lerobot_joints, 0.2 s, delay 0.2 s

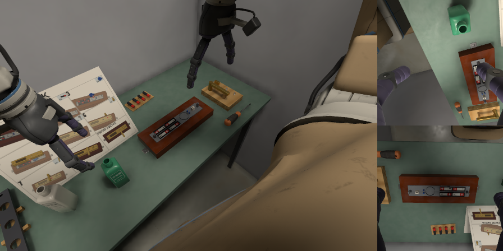R joints -18 138 37 119 -72 43 60, 310 -358 374, 0 0 -100, 0 100 0, 126, tips 0 -74 146, 0 74 147. L joints 120 -6 -106 79 -63 36 -13, 369 -25 302, -6 -19 -98, 97 -26 -1, 79, tips 0 52 146, 0 -44 147. Torso joints 617. Base. Head -43 51. Camera 72 -54 630, 45 -43 -78, -68 -73 0
{"right_j1.pos": -18.2, "right_j2.pos": 137.9, "right_j3.pos": 37.0, "right_j4.pos": 118.9, "right_j5.pos": -71.9, "right_j6.pos": 42.6, "right_j7.pos": 59.9, "right_grip.pos": 100, "right_thumb_x.pos": 0.0, "right_thumb_y.pos": -74.4, "right_thumb_z.pos": 146.1, "right_index_x.pos": 0.0, "right_index_y.pos": 73.6, "right_index_z.pos": 146.7, "left_j1.pos": 120.0, "left_j2.pos": -6.3, "left_j3.pos": -106.4, "left_j4.pos": 78.7, "left_j5.pos": -63.5, "left_j6.pos": 36.4, "left_j7.pos": -12.7, "left_grip.pos": 63, "left_thumb_x.pos": 0.0, "left_thumb_y.pos": 51.9, "left_thumb_z.pos": 146.5, "left_index_x.pos": 0.0, "left_index_y.pos": -44.0, "left_index_z.pos": 146.9, "t1.pos": 616.5, "forward.pos": 0.0, "left.pos": 0.0, "turn_left.pos": 0.0, "pan.pos": -43.1, "tilt.pos": 51.3}

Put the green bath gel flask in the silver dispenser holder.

{"right_j1.pos": -18.2, "right_j2.pos": 137.8, "right_j3.pos": 36.9, "right_j4.pos": 119.0, "right_j5.pos": -72.0, "right_j6.pos": 42.6, "right_j7.pos": 59.7, "right_grip.pos": 100, "right_thumb_x.pos": 0.0, "right_thumb_y.pos": -74.4, "right_thumb_z.pos": 146.1, "right_index_x.pos": 0.0, "right_index_y.pos": 73.6, "right_index_z.pos": 146.8, "left_j1.pos": 103.8, "left_j2.pos": -1.1, "left_j3.pos": -104.0, "left_j4.pos": 83.5, "left_j5.pos": -61.1, "left_j6.pos": 9.7, "left_j7.pos": 20.1, "left_grip.pos": 43, "left_thumb_x.pos": 0.0, "left_thumb_y.pos": 38.8, "left_thumb_z.pos": 146.5, "left_index_x.pos": 0.0, "left_index_y.pos": -32.3, "left_index_z.pos": 147.0, "t1.pos": 616.6, "forward.pos": 0.0, "left.pos": -0.2, "turn_left.pos": 0.0, "pan.pos": -43.1, "tilt.pos": 51.3}
